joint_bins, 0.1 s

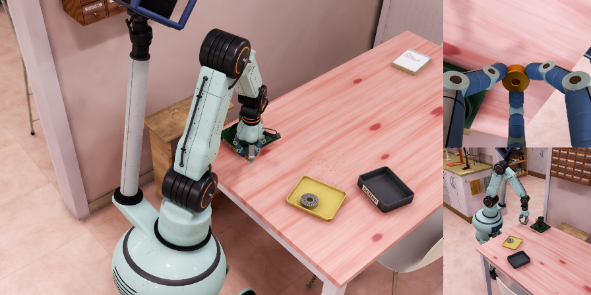R joints -22 6 131 -8 33 -145, 300 125 814, 0 -1 -100, -99 11 0, 24, tips 0 -21 147, 17 9 146, -18 9 146. Torso joints 143. Base. Camera -628 -840 2056, 48 57 -67, 77 -64 0

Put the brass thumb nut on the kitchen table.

127 133 130 122 121 136 17 128 128 128 128 128 128 128 128 128 128 128 128 128
